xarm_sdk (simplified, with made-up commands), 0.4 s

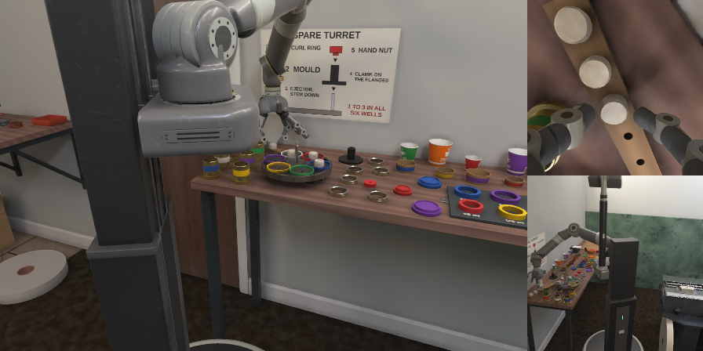R 269 626 48, 0 0 -100, 96 29 0, 38, tips 0 -32 176, 30 124 157, 0 29 178, -30 124 157. Base. Camera 115 -693 458, 8 92 -39, 100 -9 -1
arm.set_servo_cartesian([269.3, 626.5, 47.6, 179.8, 0.1, 106.6])
arm.set_gripper_position(211)
arm.move_thumb(0.0, -32.0, 175.7)
arm.move_index(30.3, 124.4, 157.0)
arm.move_middle(0.0, 29.1, 178.2)
arm.move_ring(-30.3, 124.4, 156.9)
base.move(0.0, 0.0, 0.0)

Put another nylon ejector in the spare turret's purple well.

arm.set_servo_cartesian([269.6, 626.4, 41.8, 179.8, 0.0, 106.6])
arm.set_gripper_position(70)
arm.move_thumb(0.0, -23.5, 175.7)
arm.move_index(30.3, 124.5, 156.9)
arm.move_middle(0.0, 20.3, 178.2)
arm.move_ring(-30.3, 124.5, 156.8)
